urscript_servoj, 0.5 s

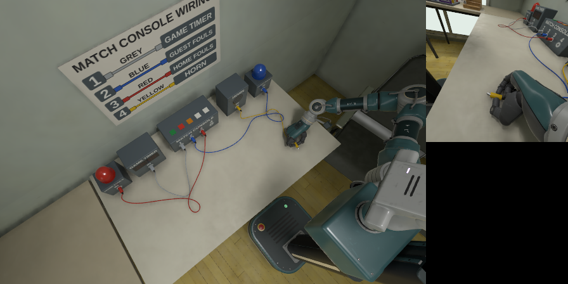R joints 88 72 -122 106 -47 49 123, 352 -210 -5, -41 15 -90, 35 94 -1, 1, tips 18 34 106, 19 56 107, 7 44 71, -10 40 63, -21 39 57. Torso joints 613. Base. Camera 255 325 1042, 33 -20 -92, -60 -80 -4
servoj([1.5396, 1.2648, -2.1267, 1.8510, -0.8275, 0.8601, 2.1414])
rq_move(253)
set_thumb([0.018, 0.034, 0.106])
set_index([0.019, 0.056, 0.107])
set_middle([0.007, 0.044, 0.071])
set_ring([-0.010, 0.040, 0.063])
set_little([-0.021, 0.039, 0.057])
set_torso([0.613])
set_base([0.000, 0.000, 0.0000])

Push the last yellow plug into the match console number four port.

servoj([1.5394, 1.2661, -2.1273, 1.8508, -0.8281, 0.8613, 2.1409])
rq_move(255)
set_thumb([0.018, 0.041, 0.103])
set_index([0.020, 0.050, 0.105])
set_middle([0.007, 0.044, 0.065])
set_ring([-0.009, 0.040, 0.058])
set_little([-0.021, 0.040, 0.053])
set_base([0.000, 0.000, -0.0001])
